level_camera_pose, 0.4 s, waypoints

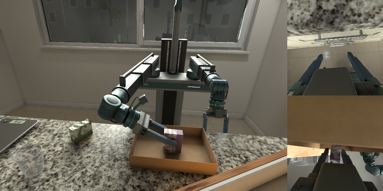R 103 344 427, 90 43 -12, 13 0 99, 40. L 341 466 596, -4 94 -33, -99 0 12, 80. Camera 1308, 1 40 92, 100 -1 0
R526586357590543488513500599040 L585617399496594467401500512080

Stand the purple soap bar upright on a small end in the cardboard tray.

R518582358593536488513500599060
